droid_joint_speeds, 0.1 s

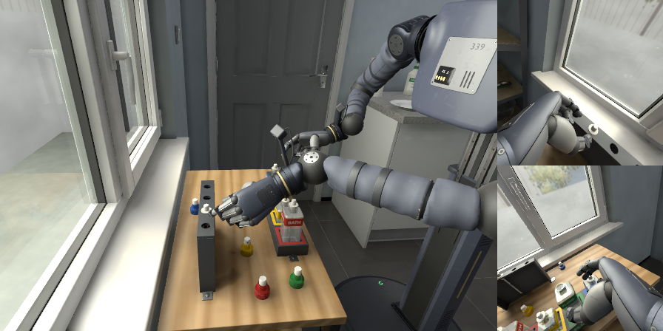R joints -20 52 -35 132 -38 -59 149, 401 -225 177, 66 49 -57, 60 -80 1, 63, tips 14 7 124, 24 85 126, 6 86 125, -10 40 66, -21 39 60. L joints 47 18 -69 80 -10 -56 142, 688 20 194, 58 -58 -57, -70 -71 0, 23, tips 15 -20 124, 15 -73 125, 7 -43 74, -10 -41 66, -21 -39 60. Torso joints 778. Camera 776 546 556, -25 -86 -44, -97 26 3

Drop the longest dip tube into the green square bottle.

[0.00, 0.00, 0.00, 0.00, 0.00, 0.00, 0.00, 0.34, 0.000, 0.000, 0.000, 0.000, 0.000, 0.000, 0.000, 0.000, 0.000, 0.000, 0.000, 0.000, 0.000, 0.000, 0.000, 0.04, -0.15, 0.00, -0.24, -0.03, 0.09, 0.00, 0.78, -0.001, -0.018, 0.000, 0.000, 0.025, 0.000, 0.000, 0.000, 0.000, 0.000, 0.000, 0.000, 0.000, 0.000, 0.000, 0.000]
